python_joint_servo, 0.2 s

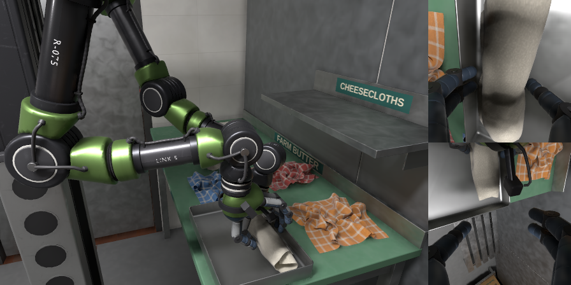R joints 14 -28 125 -1 -101 -14, 352 -268 960, 59 1 -81, 81 0 59, 78, tips 0 -48 145, 12 47 147, -12 47 147. L joints -48 21 55 15 -90 46, 418 -150 841, 33 -1 -95, -95 1 -33, 66, tips 0 45 146, 12 -39 147, -12 -39 146. Torso joints 787. Base. Camera 74 -729 1393, 29 87 -39, 95 -32 -1
right.servo_j([0.237, -0.487, 2.175, -0.015, -1.756, -0.248])
right.gripper.move(0.078)
right.move_thumb(0.000, -0.048, 0.145)
right.move_index(0.012, 0.047, 0.147)
right.move_middle(-0.012, 0.047, 0.147)
left.servo_j([-0.841, 0.374, 0.954, 0.270, -1.576, 0.799])
left.gripper.move(0.066)
left.move_thumb(0.000, 0.045, 0.146)
left.move_index(0.012, -0.039, 0.147)
left.move_middle(-0.012, -0.039, 0.146)
torso.move(0.787)
base.move(0.000, 0.000, 0.000)

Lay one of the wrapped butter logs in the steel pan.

right.gripper.move(0.079)
right.move_thumb(0.000, -0.049, 0.145)
left.servo_j([-0.849, 0.337, 1.077, 0.271, -1.655, 0.831])
left.move_thumb(0.000, 0.042, 0.146)
left.move_middle(-0.012, -0.040, 0.146)
